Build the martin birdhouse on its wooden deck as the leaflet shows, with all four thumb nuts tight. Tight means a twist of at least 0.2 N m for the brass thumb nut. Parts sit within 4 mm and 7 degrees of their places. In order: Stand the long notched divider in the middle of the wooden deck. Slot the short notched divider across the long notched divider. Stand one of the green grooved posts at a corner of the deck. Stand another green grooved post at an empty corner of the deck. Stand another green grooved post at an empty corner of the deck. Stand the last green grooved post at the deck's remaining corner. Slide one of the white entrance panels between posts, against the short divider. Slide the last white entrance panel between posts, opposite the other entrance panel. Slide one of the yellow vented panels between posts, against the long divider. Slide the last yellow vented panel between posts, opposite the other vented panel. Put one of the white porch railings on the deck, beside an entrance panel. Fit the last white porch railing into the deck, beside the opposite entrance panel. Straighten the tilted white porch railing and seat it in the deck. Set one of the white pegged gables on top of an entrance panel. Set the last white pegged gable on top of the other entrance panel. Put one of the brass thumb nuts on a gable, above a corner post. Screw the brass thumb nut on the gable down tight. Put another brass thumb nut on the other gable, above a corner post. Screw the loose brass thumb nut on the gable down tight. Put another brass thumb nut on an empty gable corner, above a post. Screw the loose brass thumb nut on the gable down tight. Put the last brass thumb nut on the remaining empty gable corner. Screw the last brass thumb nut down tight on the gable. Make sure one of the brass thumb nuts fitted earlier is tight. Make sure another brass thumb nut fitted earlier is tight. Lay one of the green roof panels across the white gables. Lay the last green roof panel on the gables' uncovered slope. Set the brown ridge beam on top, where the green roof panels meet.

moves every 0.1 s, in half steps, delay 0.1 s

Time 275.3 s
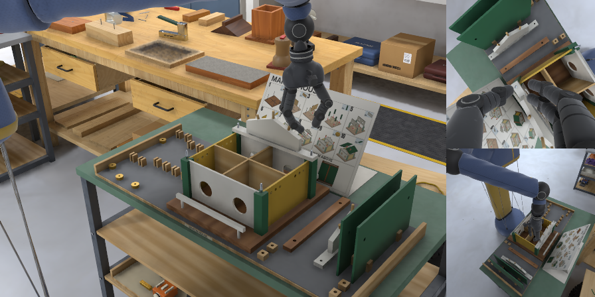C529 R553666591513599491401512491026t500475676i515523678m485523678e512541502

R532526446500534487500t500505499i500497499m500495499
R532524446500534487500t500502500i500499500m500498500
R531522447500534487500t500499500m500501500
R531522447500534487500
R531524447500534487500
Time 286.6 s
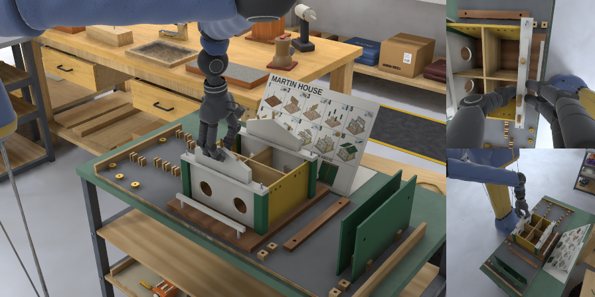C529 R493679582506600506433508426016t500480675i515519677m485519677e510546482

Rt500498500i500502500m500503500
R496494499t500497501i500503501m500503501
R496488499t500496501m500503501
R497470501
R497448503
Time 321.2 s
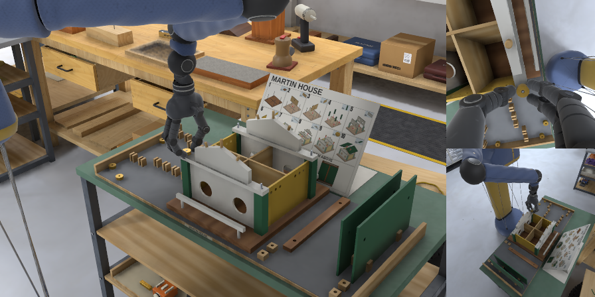C529 R467689607500600499426500433020t500480676i515522677m485523677e512555522

R495496502500404500500t500499500m500499500e498482512
R494498500500416500500t500502501i500497501m500496501
R495496502500448500500
R496496501500478500500i500496501m500496501
Rt500501499i500499499m500499499
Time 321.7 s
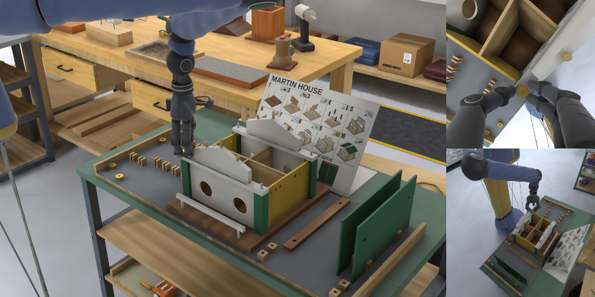C529 R466689607501600499487499401017t500481677i515521679m485521679e511552524

R498498499t500506497i500495497m500495497
Rt500511495i500492496m500492496
Rt500513495i500491497m500491497
R497496501501514498500i500491497m500491497
R500496500501552498500t500512495m500490497e501510490
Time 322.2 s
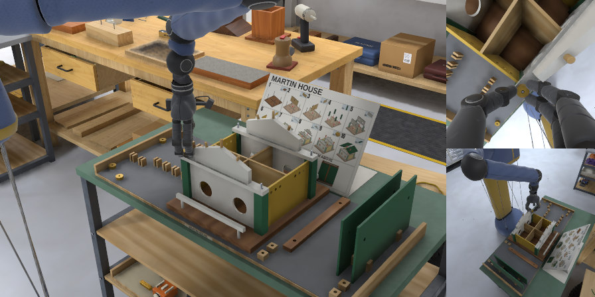C529 R466689607501600499483500401014t500483676i515519677m485519677e511552524

R501496498500584500500i500490497
R501496498500596500500
R499496496500598500500
R499496496500596500500e503510486
R499496496500596500500t500511496i500492497m500491497
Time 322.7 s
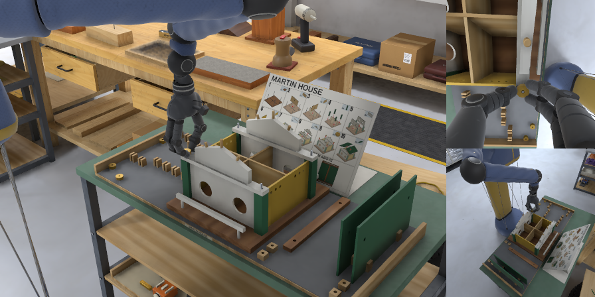C529 R467689607500600500418500442014t500482676i515518677m485519677e512557520

R497496497500596500500t500505498i500496499m500496499
R498496495500596500500t500499500i500501500m500501500e500520481
R497496497500552500500t500498500i500502500m500502500
R496498501501472498500t500497500i500503500m500502500
R496498505501420498500
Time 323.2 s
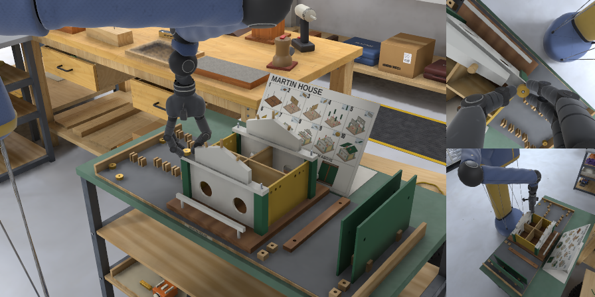C529 R467689606500600500400500504018t500480676i515520678m485521678e512559518

R496496505500406500500m500501500e500480511
R497496503498406499500
R495496502498406499500t500499500
R495496502500406500500t500498500e499484510
R495498502500406500500
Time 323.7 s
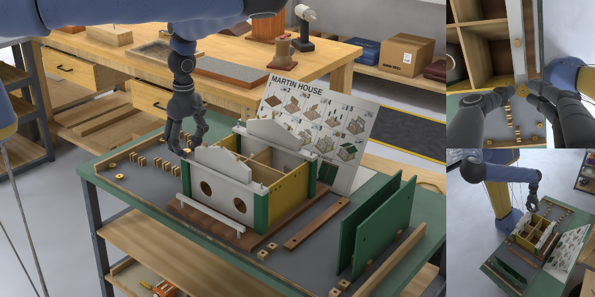C529 R467689607501600499441500419022t500478676i515522678m485522678e512554522

R495498502500408500500t500502501i500497500m500497500
R493498502500434500500t500503501i500496500m500495500e498490506
Rt500504500i500496500
R498496499500526500500t500501500i500499500m500499500
R502496501500572500500t500504498i500497499m500497499
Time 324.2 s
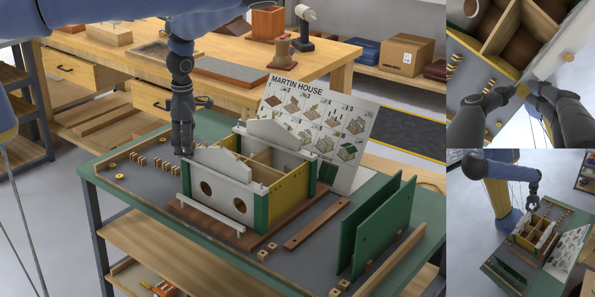C529 R466689607501600499482499402017t500480677i515520678m485520679e511552524

R501498498500594500500t500509496i500492497m500492497e504518482
R501498498500598500500t500512494i500490496m500489495
R499498497501596498500m500490496
R497496497501596498500t500512496i500490497m500488496e502520482
R497496497500596500500t500507498i500494498m500493498
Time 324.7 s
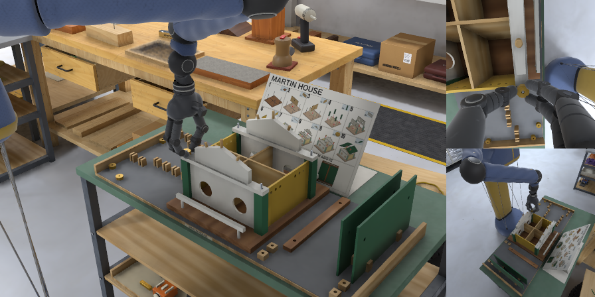C529 R467689606500600500408500460014t500482675i515518677m485519678e512557520

R497496497500596500500t500502500i500499500m500499500e503516480
R497496497500578500500t500499500i500502500m500502500
R498498499500506500500t500498500i500503500m500503500
R497498503500436500500i500503500
R496498505500408500500e500482513
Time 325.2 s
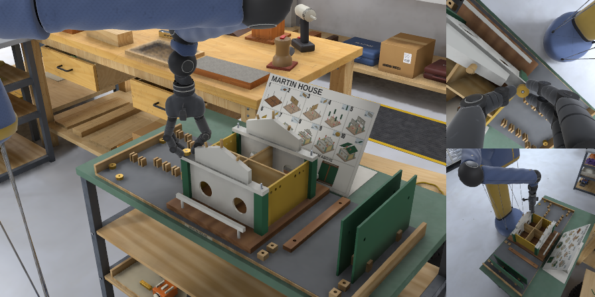C529 R467689606500600500400500495018t500480676i515521678m485522678e512559518

R496496505500404500500
R497496503500406500500
R495496502501408498500e499484510
R495498502501406498500
R493498502500404500500t500499500e498484512
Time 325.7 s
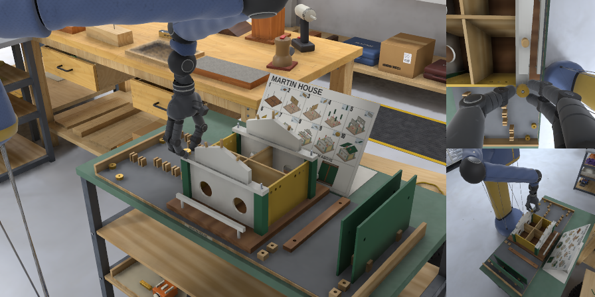C529 R467689607501600500442500418020t500479676i515522678m485522678e512554522

R494498500500422500500t500502501i500496500m500495500
R497496503500456500500
R498498499500482500500i500501500m500495500
Rt500502499i500499499m500498499
Rt500507496i500494497m500494497
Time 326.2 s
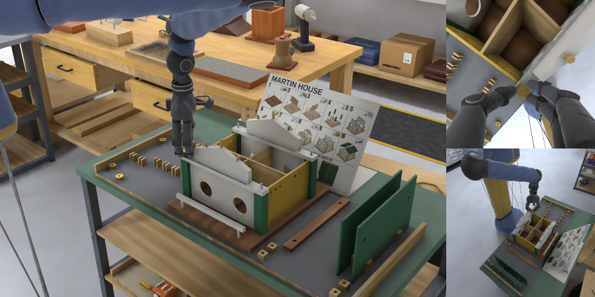C529 R466689607501600500488500401017t500480677i515521678m485520679e511552524

R497498501t500508496i500493498
Rt500506497i500495499m500495498
R498496499500522500500t500506498i500495499m500494498
R500496500500562500500e501510492
R501496498500588500500t500509497i500494498m500492497
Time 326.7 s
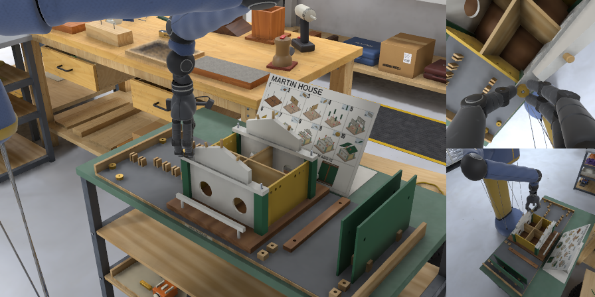C529 R466689607501600500474500403015t500482676i515519677m485520678e511553523

R501496498500596500500t500510496i500493498m500491497
R499496497500596500500t500511495i500492497m500489496e503522486
R499496497498596499500t500511495
R497496497500596500500t500510496i500493498m500491497
R497496497501596498500t500503499i500497499m500497499e502516482
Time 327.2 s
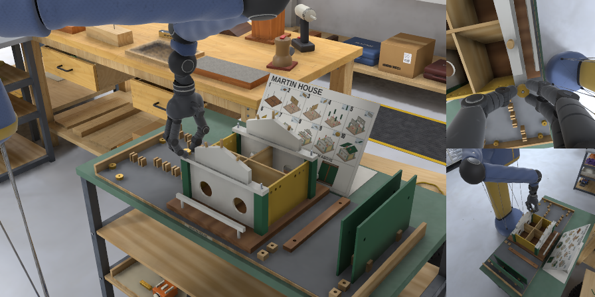C529 R467689606500600499408500461013t500483675i515518677m485519677e512558519

R498496495500594500500t500499500i500501500m500501500
R496496499500536500500t500498500i500502500m500502500
R497496503500458500500t500497500i500503500m500503500
R496496505500416500500
R496498505500406500500e499478515
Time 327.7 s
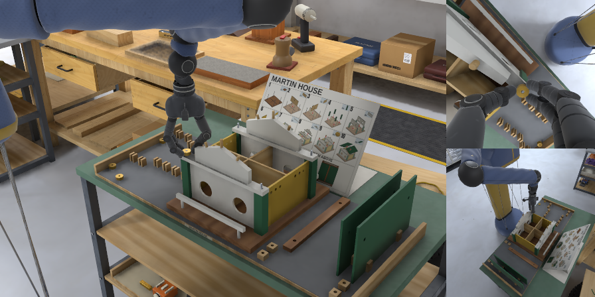C529 R467689606500600500401500484019t500479676i515521677m485522678e512559518

R497498503501406498500m500499500
R495496502501406498500t500499500m500499500
R495496502500406500500e499484510
R495498502498404499500t500498500m500501500
R493498502500410500500t500503501i500497501m500496500
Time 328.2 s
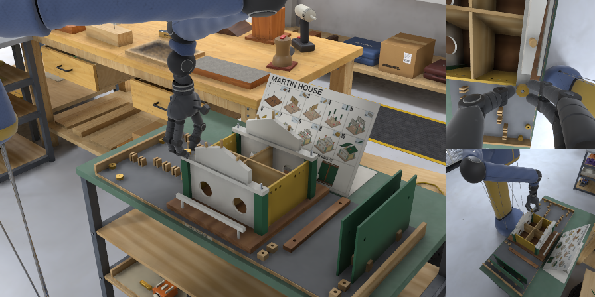C529 R467689607501600499460500408022t500478676i515522677m485522678e511553523

R494498500500442500500t500503501m500501500
R498496499500484500500i500496501e499492502
R500496500500536500500t500500499i500499500m500499500
R500496500501578498500t500504498i500497498m500495499
R499498497500596500500t500507497i500494497m500492498
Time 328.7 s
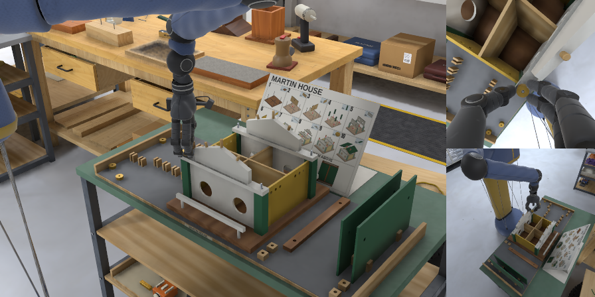C529 R467689607501600499465500406018t500480676i515520679m485522678e512553523

R499498497500598500500t500510496i500493497m500491497
R499498497500596500500t500510496i500493497m500492497e503516484
R499496497500596500500t500511496i500492497m500491497
R497496497500596500500t500505498i500496499m500495499
R497496497500596500500t500499500i500501500m500500501e502516482
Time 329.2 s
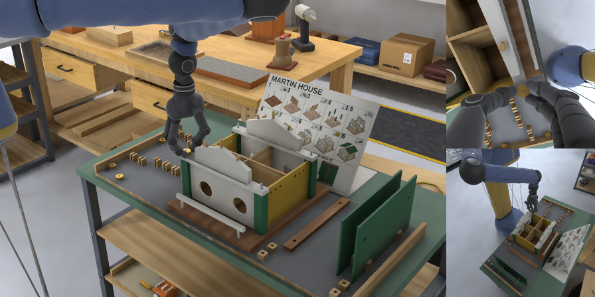C529 R467689606500600500404500472014t500482675i515518677m485520677e512559518

R497496497500566500500t500498500i500502500m500502500
R497496501498490499500t500497500i500503500m500503500
R496496505498428499500
R496500505500406500500e500484511
R497498503500404500500m500499500
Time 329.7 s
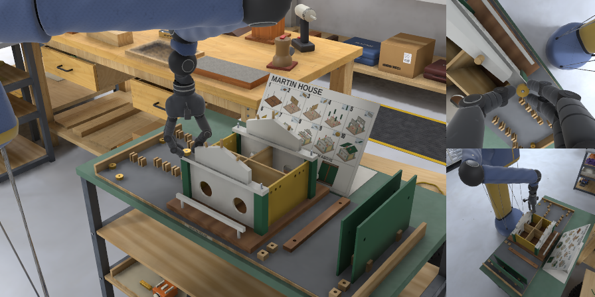C529 R467689606500600499404500473020t500479675i515521677m485523678e512557520

R497498503501406498500m500499500
R495500502501406498500e499488508
R495496502500406500500
R493496502500406500500t500499501i500500501m500499500e498478512
R494498500500428500500t500502501i500497501m500500501
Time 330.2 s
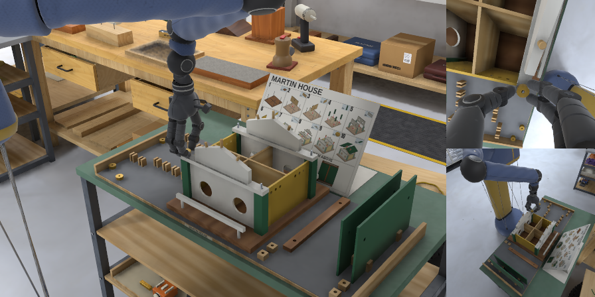C529 R467689607501600499462500408020t500479675i515522677m485522678e511552524

R497496503500462500500i500496501m500501500
R498496499500486500500t500499500i500499500m500499500
Rt500502499i500497499m500496499
Rt500507497i500494497m500492498
R496498501t500513495i500490496m500489496
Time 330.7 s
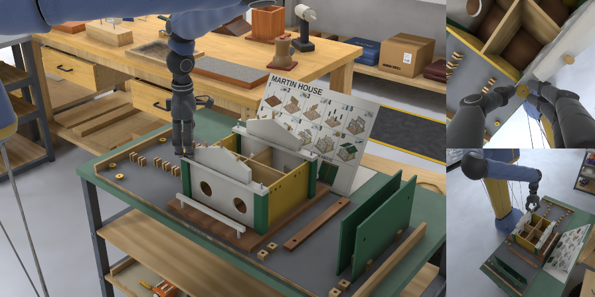C529 R466689607501600500488500401018t500480676i515520678m485521678e511551524

Rt500509497i500492497m500491497
Rt500509497i500492498m500490497
R497496501500512500500t500511496i500491497m500489496
R498496499500550500500
R498498499500582500500i500490497m500488496
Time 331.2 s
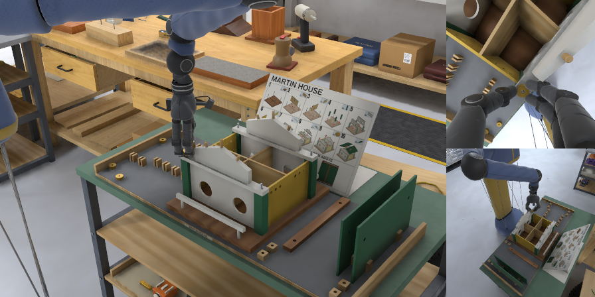C529 R467689607501600499472500404013t500482675i515518677m485519678e511552523

R501496498500596500500
R499496497500598500500e501518485
R499496497500598500500
R499496497500596500500i500492497m500489497
R499498497500596500500t500505498i500496498m500495498
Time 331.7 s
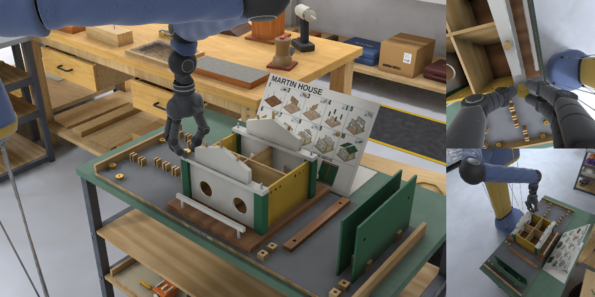C529 R467689606500600500406500465013t500482675i515517678m485519678e512558519

R497498497500596500500t500499500i500500499m500500499e500512489
R496496499500558500500t500498500i500501500m500501500
R497496501500482500500t500497500i500503500m500502500
R499496504501424498500m500502500
R496498505501406498500t500498500e500484513
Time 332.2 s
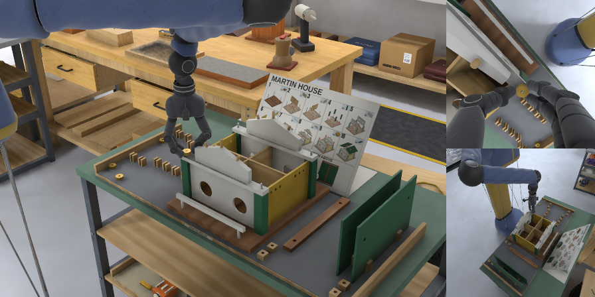C529 R467689606500600500404500471020t500479676i515521678m485522678e512558518

R495498502498406499500t500499500m500502500
R497496503498406499500m500500499
R497496503500406500500i500501500m500499500e499484510
R493498502500406500500t500499500m500499500
R493498502500406500500t500500501i500498500
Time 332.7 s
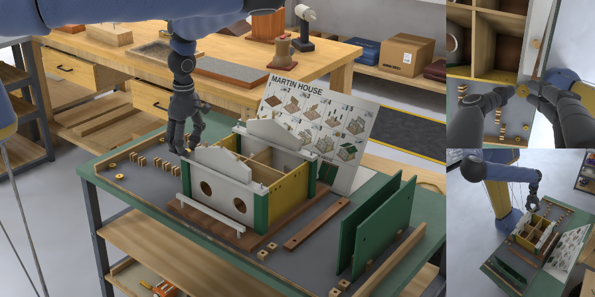C529 R467689607501600499455500411021t500478676i515522678m485522678e512553523

R493498502500432500500t500503501i500496500m500496500e499490504
R496496501500468500500t500503501
R498496499500520500500t500503500i500501500m500496500
R502496501500570500500i500498499m500499499
R501498498500592500500t500507497i500494498m500495498e503518484
